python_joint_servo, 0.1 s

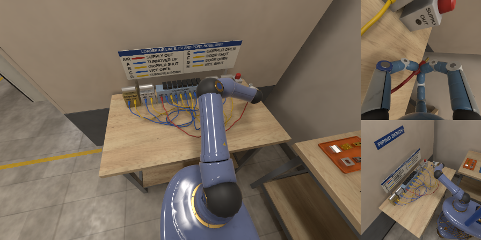R joints 3 63 -60 94 -48 -39 128, 604 -459 106, 66 -50 -56, -10 -79 60, 8, tips 0 -14 133, 7 4 129, -12 8 133. Torso joints 541. Base. Head -12 52. Camera 14 135 709, 60 -13 -79, -21 -98 0
arm.servo_j([0.051, 1.105, -1.044, 1.642, -0.830, -0.672, 2.241])
arm.gripper.move(0.008)
arm.move_thumb(0.000, -0.014, 0.133)
arm.move_index(0.007, 0.004, 0.129)
arm.move_middle(-0.012, 0.008, 0.133)
torso.move(0.541)
base.move(0.000, 0.000, 0.000)
head.move(-0.209, 0.907)

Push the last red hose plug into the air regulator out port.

arm.servo_j([0.140, 1.144, -1.018, 1.432, -1.115, -0.745, 2.339])
arm.gripper.move(0.000)
arm.move_thumb(0.000, 0.002, 0.120)
arm.move_index(0.001, 0.001, 0.127)
arm.move_middle(0.005, -0.008, 0.112)
torso.move(0.542)
